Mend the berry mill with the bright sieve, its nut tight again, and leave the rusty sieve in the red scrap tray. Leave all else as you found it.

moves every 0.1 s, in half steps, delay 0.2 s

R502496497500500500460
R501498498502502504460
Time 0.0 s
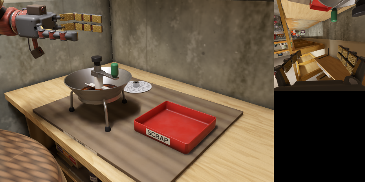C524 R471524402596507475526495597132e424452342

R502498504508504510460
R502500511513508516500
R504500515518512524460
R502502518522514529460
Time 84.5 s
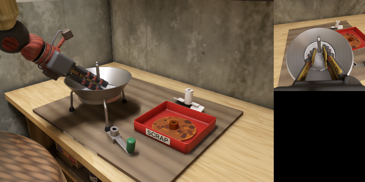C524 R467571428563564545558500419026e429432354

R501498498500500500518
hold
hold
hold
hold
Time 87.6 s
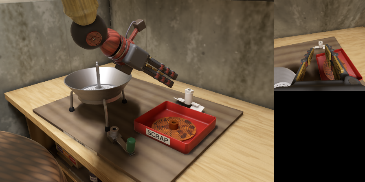C524 R521564424567557548558500419044e456433345

R532528517
R514512507
hold
hold
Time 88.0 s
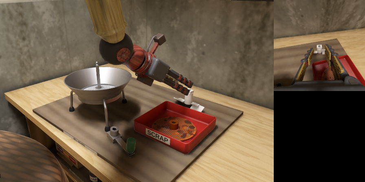C524 R533573430566555551561500421044e464443351

hold
hold
hold
hold
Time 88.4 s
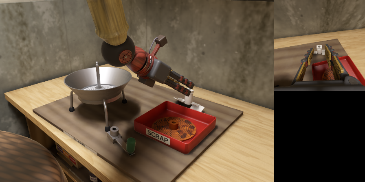C524 R533574430566555551561500421044e465444351

R498498499
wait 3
R511512505
R523526513501498498500
R530540520
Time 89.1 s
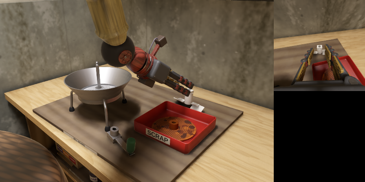C524 R533574431566555551561500421044e465444352

R532538521
R525532517
R518520509
R508508503
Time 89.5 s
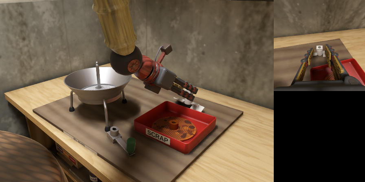C524 R539581435566554552562500421044e469451356

hold
hold
R500496500500500500470
hold
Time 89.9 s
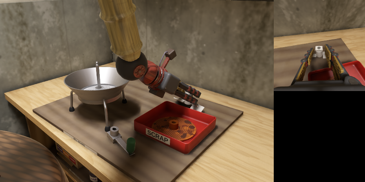C524 R541584436566554552562500421044e471454358

hold
hold
hold
hold
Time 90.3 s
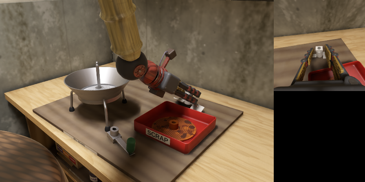C524 R541584436566554552562500421042e471454358

hold
hold
hold
hold
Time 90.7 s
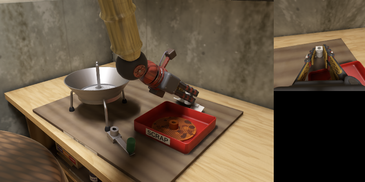C524 R541584436566554552562500421026e471454358

hold
hold
R497476498
R491454496
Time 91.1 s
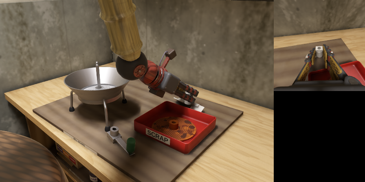C524 R541584436566554552562500421026e471454358

R470430494
R448422492500498500500
R426422492
R416426492500498500500
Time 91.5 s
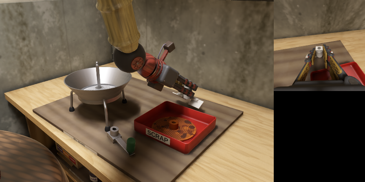C524 R539577436566554552562500421026e468448355

R410432491500498500500
R412434492500496500500
R411436489499496502500
R411436489499494502500
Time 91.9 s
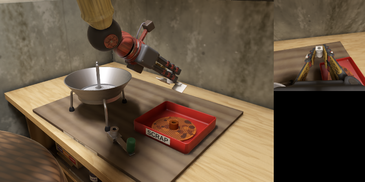C524 R523562434565554553563500422026e457435348

R408434490500494500500
R408436490500494500500
R407440488500494500500
R407444488499492502500
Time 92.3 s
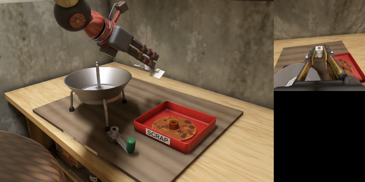C524 R504550432563554555566500424026e447425339

R402452488499490502500
R401460487500490500500
R405482485500490500500
R416502485500492500500
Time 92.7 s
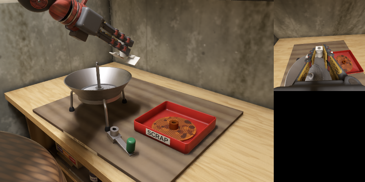C524 R485539430560555558569500428026e439416330

R443520488499494502500
R468522493499494502500
R488516497
hold
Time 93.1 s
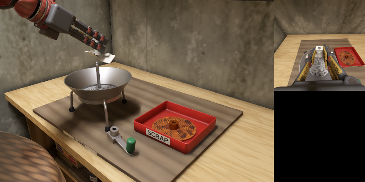C524 R468539428558554561573500431026e433415327

hold
hold
hold
R501506498
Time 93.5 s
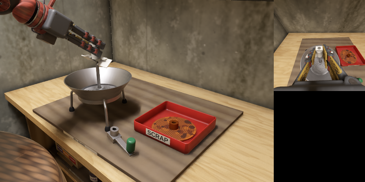C524 R467541428556555562574500433026e433416328

R503514499503502499500
R504522498
R502522497
R502518497
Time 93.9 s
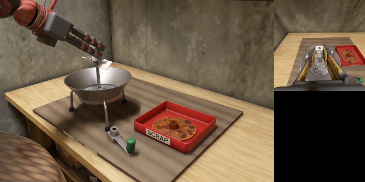C524 R467543428557554562574500432026e433417329

R502514497
R502508497
hold
R499498497
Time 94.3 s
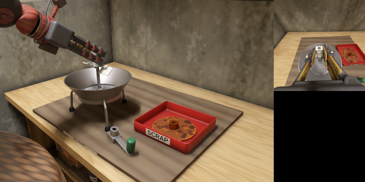C524 R467547428557554562574500432026e433420333

hold
hold
R502514497
R502534497
R502552497
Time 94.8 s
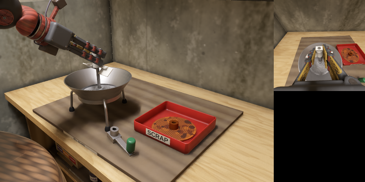C524 R467548428557554562574501432026e432420333

R500556500
R499554497
R501542496
R502528497
